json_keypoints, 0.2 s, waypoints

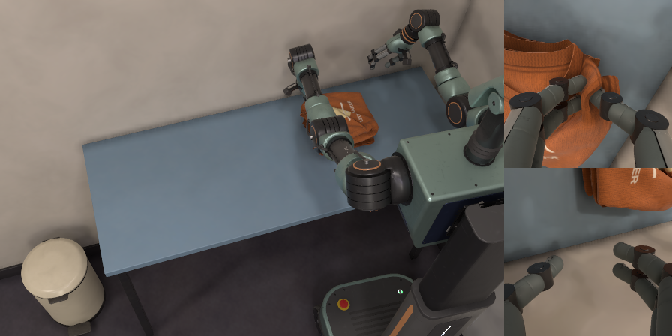R 698 -84 188, 19 35 -92, -6 94 34, 49, tips 0 -34 146, 12 33 147, -12 33 147. L 659 170 88, -3 -18 -98, 98 19 -6, 1, tips 0 9 145, 12 -9 147, -12 -10 148. Base. Camera -533 661 1616, 53 -13 -84, -22 -97 1
{"right": {"points": [675.6, -126.3, 298.0, 700.5, -116.6, 176.0, 696.2, -51.8, 199.9], "thumb": [0.0, -33.7, 145.5], "index": [11.5, 32.6, 146.5], "middle": [-11.5, 32.8, 146.7]}, "left": {"points": [662.9, 192.3, 206.3, 670.0, 172.3, 87.7, 649.0, 168.2, 89.1], "thumb": [0.0, 8.9, 145.4], "index": [11.5, -9.0, 147.3], "middle": [-11.5, -10.4, 147.6]}, "base": [0.0, 0.0, 0.000]}

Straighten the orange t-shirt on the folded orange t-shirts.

{"right": {"points": [675.7, -126.3, 298.0, 700.4, -116.8, 175.9, 696.1, -51.7, 199.9], "thumb": [0.0, -33.5, 145.6], "index": [11.5, 32.9, 146.5], "middle": [-11.5, 32.9, 146.8]}, "left": {"points": [663.5, 192.9, 205.8, 671.4, 172.3, 87.4, 651.8, 168.3, 88.5], "thumb": [0.0, 2.9, 142.4], "index": [11.5, -4.0, 144.3], "middle": [-11.5, -4.4, 144.6]}, "base": [0.1, 0.0, 0.000]}
